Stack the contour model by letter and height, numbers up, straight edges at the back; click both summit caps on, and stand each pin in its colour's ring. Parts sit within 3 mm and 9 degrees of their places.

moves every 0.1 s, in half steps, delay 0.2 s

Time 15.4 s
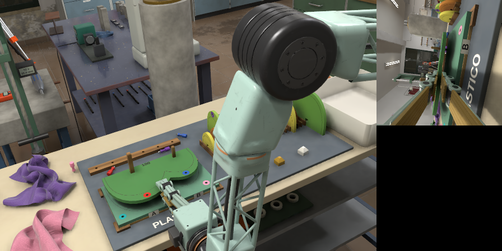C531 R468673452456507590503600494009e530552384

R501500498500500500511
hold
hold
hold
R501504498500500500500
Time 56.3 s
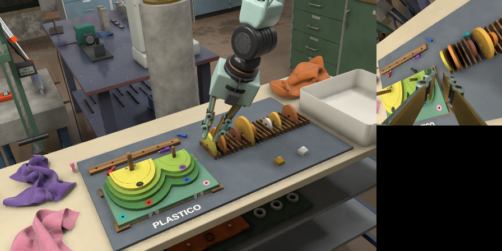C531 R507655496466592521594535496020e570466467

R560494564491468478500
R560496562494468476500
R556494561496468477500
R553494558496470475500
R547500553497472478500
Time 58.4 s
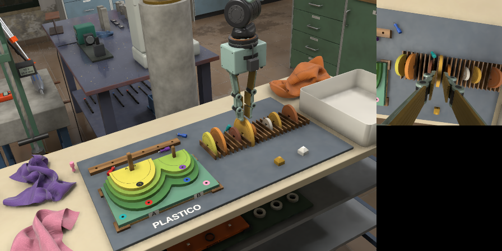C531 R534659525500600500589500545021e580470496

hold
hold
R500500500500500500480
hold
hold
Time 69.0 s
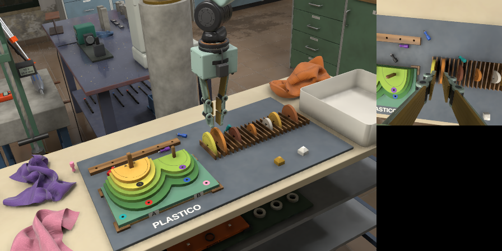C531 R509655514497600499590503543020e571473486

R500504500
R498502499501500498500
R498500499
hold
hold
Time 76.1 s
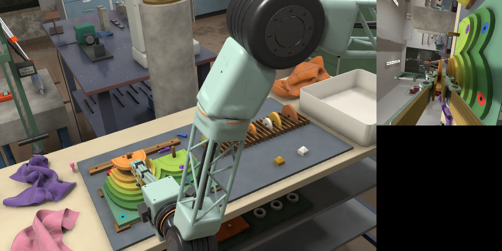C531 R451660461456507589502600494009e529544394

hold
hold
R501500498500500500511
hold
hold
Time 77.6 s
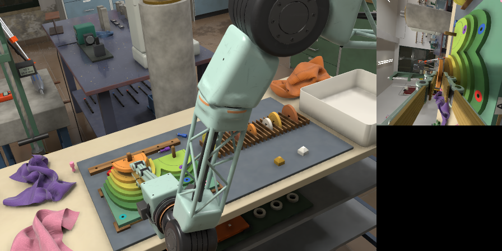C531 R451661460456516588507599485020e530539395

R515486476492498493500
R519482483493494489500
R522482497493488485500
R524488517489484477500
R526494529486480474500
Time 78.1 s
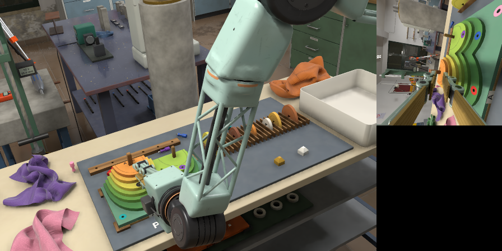C531 R455658455454527585515596478020e534527393

R527498536483478470500
R529500538481478470500
R530498541481478470500
R532500541479478471500
R534500542479476471500
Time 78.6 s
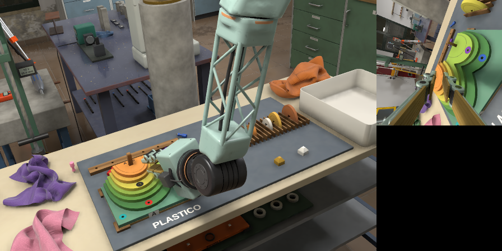C531 R462657462448547571541587473020e539506406

R534498542478476473500
R533500544478476473500
R535500545478474473500
R536498547478472473500
R536496547480472473500
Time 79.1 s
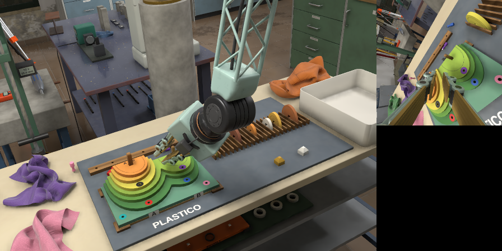C531 R470657473448569551566570472020e548487428

R536498547482472474500
R536500547481472476500
R538498548483470477500
R537498550486468476500
R536498547487468476500
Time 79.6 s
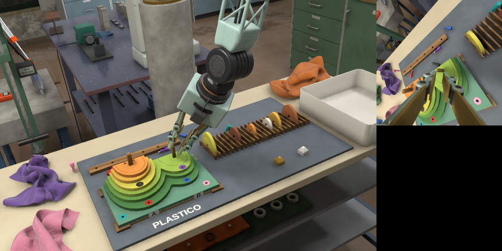C531 R480657484456585527585550482020e558475451

R534498547487468476500
R534498547490468475500
R532498546494468476500
R533500544496468477500
R534500542496468477500
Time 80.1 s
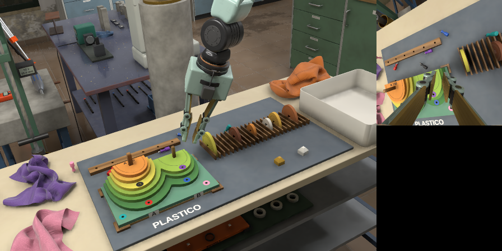C531 R490656496470595508595530505020e566471470

R534500542498468476500
R532500541500468477500
R529500538502470477500
R526504535502474477500
R520510527502480482500
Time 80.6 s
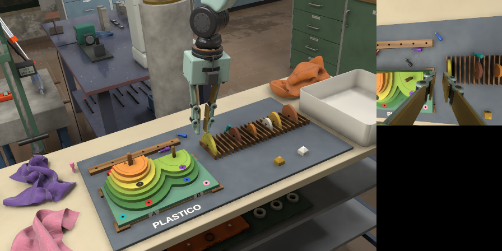C531 R498656507489599500594511532020e568473480

R513514517502488488500
R506510506502494494500
hold
R498502499
hold
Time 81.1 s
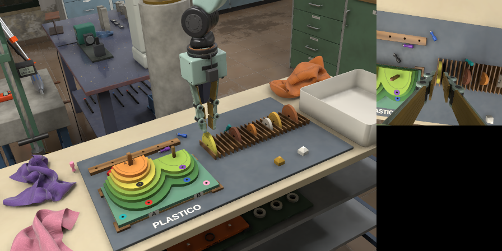C531 R502658512500600499589500545020e566478484

hold
R500508500
R500516500
R500526500
R500530500
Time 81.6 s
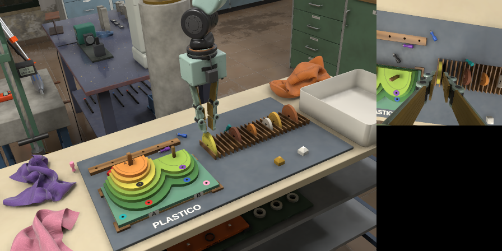C531 R502659512500600500589500545020e565478484

R500526500
R500520500
R500510500
hold
hold
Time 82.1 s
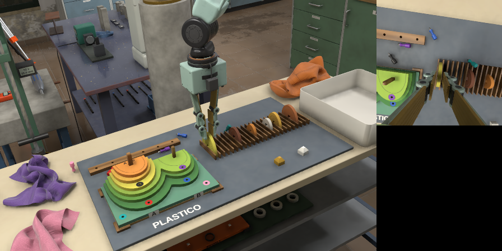C531 R502665512500600500589500545020e563483485

R502500501500500500480
hold
R500500500
hold
hold
hold
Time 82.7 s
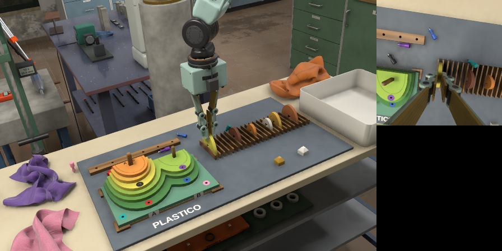C531 R502665512500600500589500545009e562483485

R500498500
R500486500
R500470500499502502500
R498456495501508504500
R493450491500514511500
R489458483500520517500
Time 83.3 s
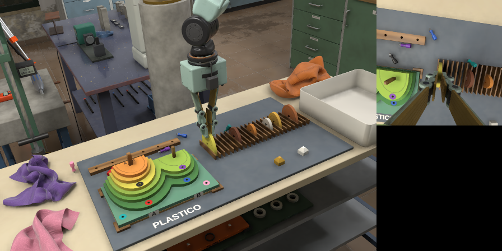C531 R502663512500600500590500544009e564481485

R490470481499526519500
R488480481501530522500
R486480480501530522500
R488478481502530524500
R486480480503530522500
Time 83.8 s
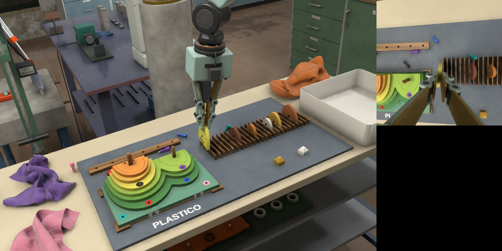C531 R500653508486599502596513526009e571471480

R488478481503532522500
R487478478503532520500
R487478478505530521500
R485478477507530522500
R487480478509530522500
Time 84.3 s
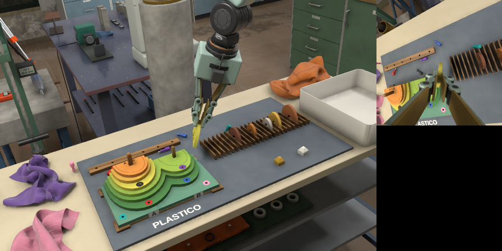C531 R496648503468594511595532499009e574464474

R487478478509530522500
R487476476511530523500
R485480477511530523500
R485486477513528524500
R486496476515528523500
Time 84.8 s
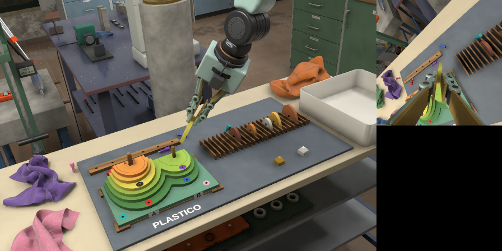C531 R493642497455585527583551478009e574461462

R484510475517528523500
R484520475520528522500
R482526474522528523500
R484526473522526523500
R484526473523524523500
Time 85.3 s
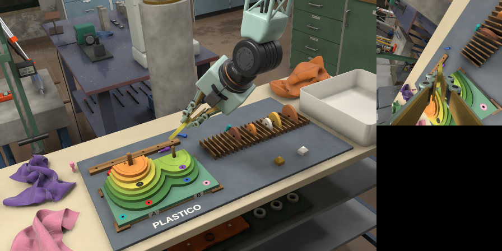C531 R489642491448570548563570467009e563468446

R484526475525522524500
R484526475526522527500
R484526475526520527500
R486524476526518527500
R486522476526518529500
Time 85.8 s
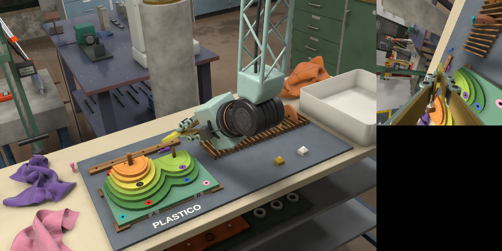C531 R485648485448549570540586470009e546490426

R485522477526516529500
R487524478526514529500
R490528481523512525500
R494530483518510521500
R495528490512506513500
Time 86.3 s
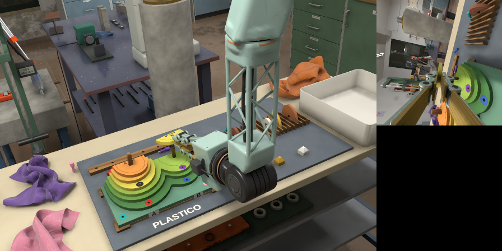C531 R482653479453521586515598485009e534518409

R498524495506502506500
R498514499
hold
R500500500498498499500
hold
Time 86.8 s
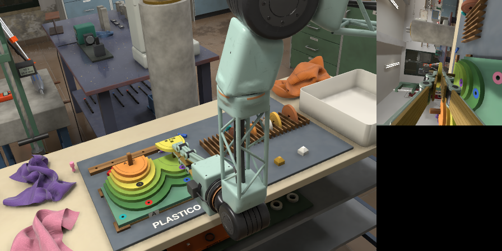C531 R481659477456507590503600494009e529535403

hold
R500504500
R501508503
R501512503
R501516503
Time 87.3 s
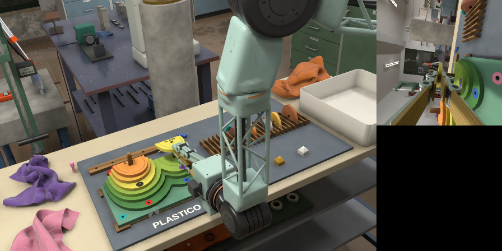C531 R481659477455508589503600493009e529535404

R500520500
R500522500
R500520500
R500514500
R500508500
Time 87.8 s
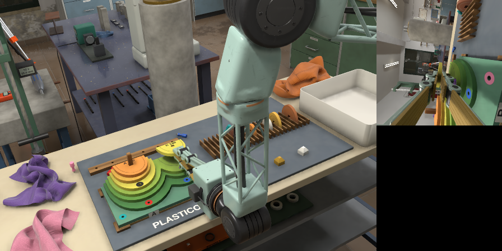C531 R481663477455508589503600493009e528539404

hold
hold
hold
R500498500502502501511
hold
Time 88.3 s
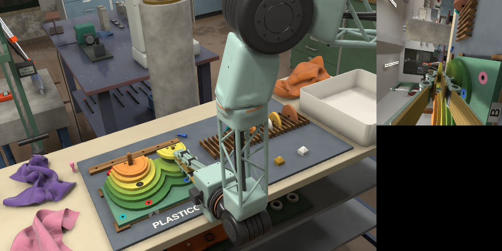C531 R481666477455508589503600493009e528541404

R499500497500500500500
R500500500
hold
hold
R500504500500500500500
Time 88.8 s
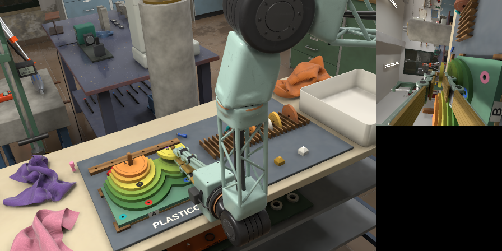C531 R481665477456508589503600493020e528541403

R501504498496500499500
R503504497491500495500
R504502495484500492500
R505502491482500491500
R507500486484500492500
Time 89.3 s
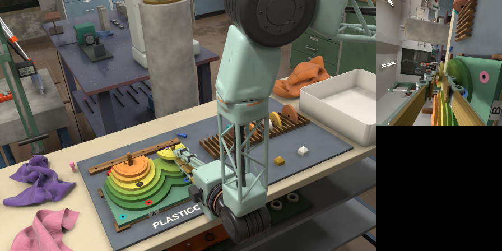C531 R481665477456512589505599489020e528538404

R509498480488500493500
R515490476493500495500
R524484481495498492500
R530482494495496483500
R538482514492492476500
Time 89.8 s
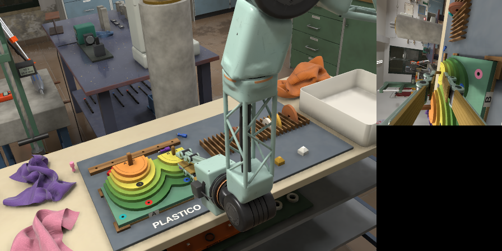C531 R484664472456524586511597479020e532527402

R545490529489490471500
R549496541486488467500
R551498546485488465500
R552498549485486465500
R553496547484486467500
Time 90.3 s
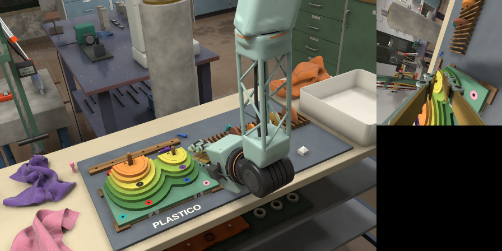C531 R495662478455541580535590474020e536511409

R554498550483486466500
R558498551482486468500
R561498554480484467500
R561496554479484469500
R562496557479482469500
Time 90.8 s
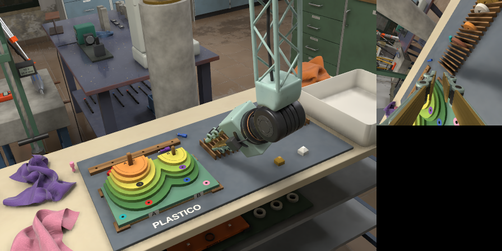C531 R509661490460562567563572471020e545492431

R564496557481482472500
R568496559480480473500
R570494560480478473500
R571496562480476473500
R571496562479476475500
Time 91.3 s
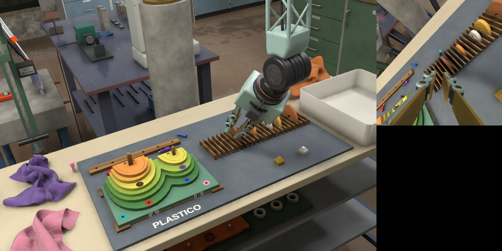C531 R526660505468581549583549474020e559475458

R571496562480476478500
R571494562480474478500
R569496561482472479500
R568496563484470479500
R570496560485468482500
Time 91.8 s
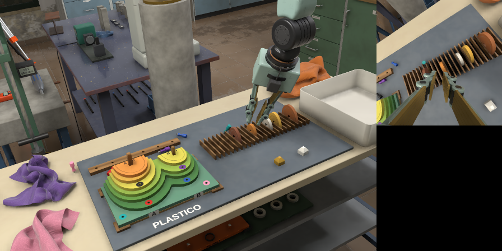C531 R544659520477593529596527489020e579465485

R566496558487470483500
R567496556487470483500
R563496555489468483500
R566500554489468483500
R566504552491468484500
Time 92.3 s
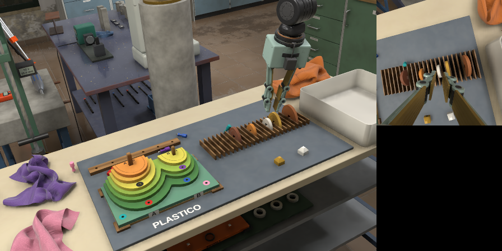C531 R561657536486598512598512515020e596461503

R562504550491468484500
R554504545493470485500
R539508533496478488500
R522512521499488491500
R510512508500494494500
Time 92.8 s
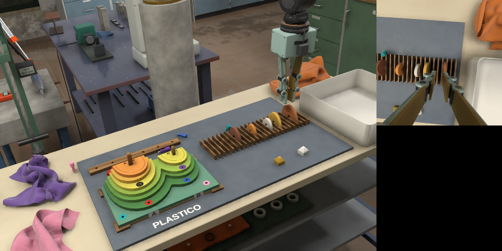C531 R576657548497600500591503541020e606462516

hold
hold
hold
hold
R500506500
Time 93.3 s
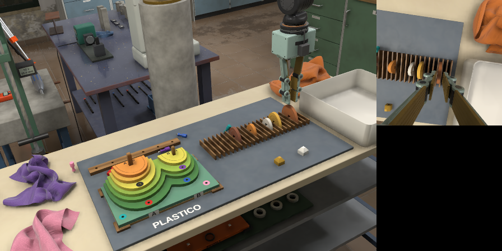C531 R578659550500600500589500545020e606464519

R500514500
R499526502
R499530502
R500528500
R501520498
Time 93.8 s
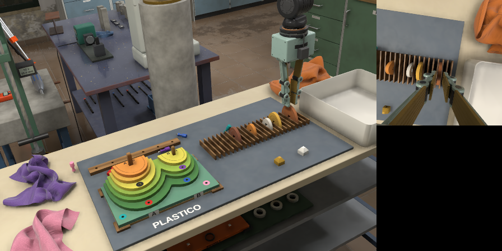C531 R578663550500600500589500545020e605466520

hold
R500502500
hold
R500500500500500500480
R500500500
hold
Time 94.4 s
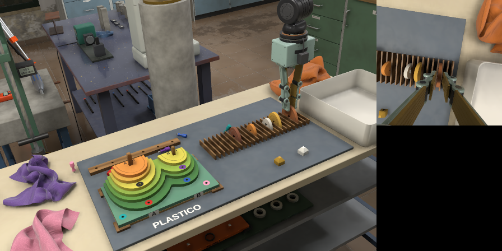C531 R578666550500600500589500545020e603470523

hold
hold
hold
R500498500
R500484500
